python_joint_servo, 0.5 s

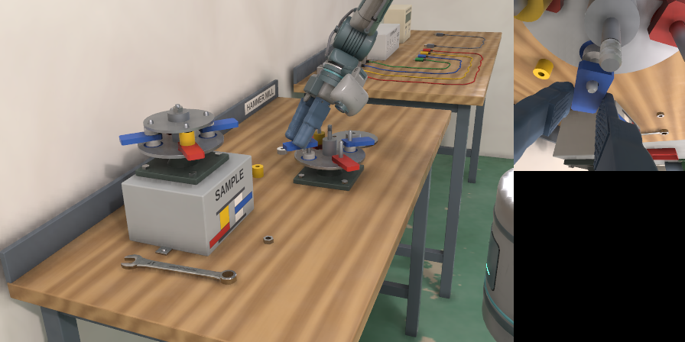R joints 27 35 110 -123 -43 64, 576 -116 104, 35 47 -81, -71 70 10, 28. Torso joints 180. Camera 174 982 530, 39 -84 -39, -91 -40 -4
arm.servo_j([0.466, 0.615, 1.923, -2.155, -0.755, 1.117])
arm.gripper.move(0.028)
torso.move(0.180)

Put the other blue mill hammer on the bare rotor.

arm.servo_j([0.467, 0.640, 1.924, -2.132, -0.742, 1.086])
arm.gripper.move(0.016)
